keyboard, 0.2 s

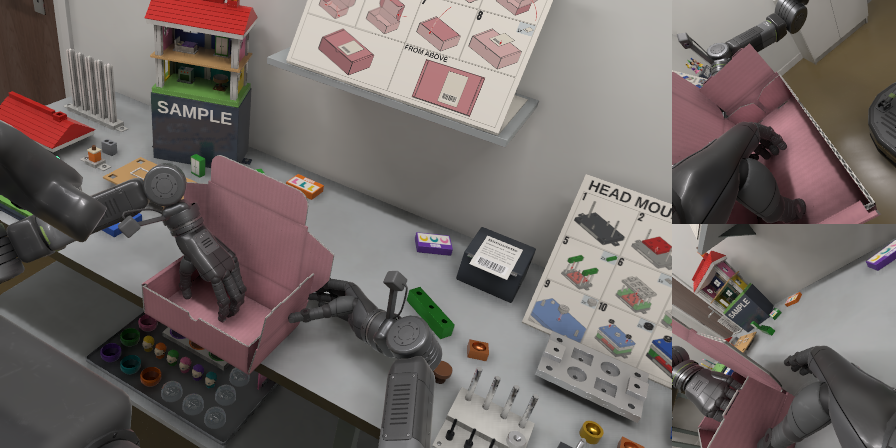R 38 724 791, -96 24 16, 20 18 96, 96, tips 14 -11 123, 21 106 124, 4 106 126, -13 106 122, -28 104 102. L -132 776 814, 0 100 -3, -85 1 52, 70, tips 15 -4 124, 21 -89 125, 4 -90 125, -12 -90 122, -27 -90 109. Base. Camera 793, 7 58 81, 99 -13 0

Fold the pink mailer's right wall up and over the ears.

R> a8 r8 w3 k4 e1 j1 thumb 1 -1 0 L> z2
